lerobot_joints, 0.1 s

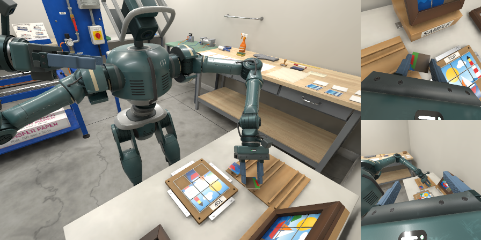R joints 50 70 1 114 -44 68 -34, 358 -226 488, 31 94 -16, 94 -27 23, 110. L joints 93 45 -113 95 -112 31 33, 592 156 72, 55 -36 -75, -54 -84 0, 47. Torso joints 399. Base. Camera 786 -275 603, -69 44 -57, 53 84 1
{"right_j1.pos": 50.3, "right_j2.pos": 69.7, "right_j3.pos": 0.7, "right_j4.pos": 114.5, "right_j5.pos": -44.0, "right_j6.pos": 68.3, "right_j7.pos": -33.6, "right_grip.pos": 100, "left_j1.pos": 92.7, "left_j2.pos": 44.5, "left_j3.pos": -112.8, "left_j4.pos": 95.3, "left_j5.pos": -112.2, "left_j6.pos": 31.1, "left_j7.pos": 32.6, "left_grip.pos": 43, "t1.pos": 398.6, "forward.pos": 0.0, "left.pos": 0.0, "turn_left.pos": 0.0}

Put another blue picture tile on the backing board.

{"right_j1.pos": 50.9, "right_j2.pos": 69.0, "right_j3.pos": 0.8, "right_j4.pos": 114.3, "right_j5.pos": -44.7, "right_j6.pos": 68.9, "right_j7.pos": -32.8, "right_grip.pos": 100, "left_j1.pos": 94.1, "left_j2.pos": 43.4, "left_j3.pos": -114.2, "left_j4.pos": 99.9, "left_j5.pos": -104.2, "left_j6.pos": 28.0, "left_j7.pos": 19.7, "left_grip.pos": 40, "t1.pos": 397.0, "forward.pos": -0.2, "left.pos": 0.0, "turn_left.pos": 0.0}
